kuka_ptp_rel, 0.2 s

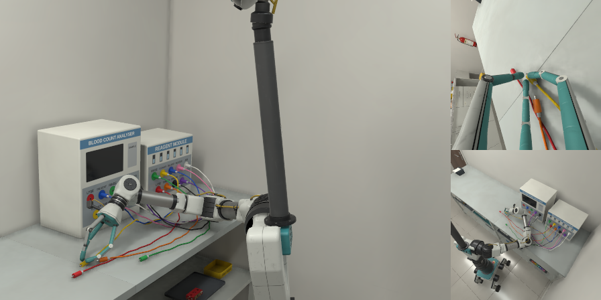R joints 70 52 -52 89 -71 67 -49, 654 -88 928, 21 76 -61, -16 -59 -79, 9, tips 0 -11 200, 10 6 199, -9 6 200. Torso joints 222. Base. Camera -2 1280 1660, 15 -96 -23, -98 -17 6

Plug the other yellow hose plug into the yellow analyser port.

PTP_REL {A1 -0.36, A2 0.02, A3 -0.01, A4 -0.05, A5 -0.03, A6 -0.21, A7 -0.31}
GRIP(10.1)
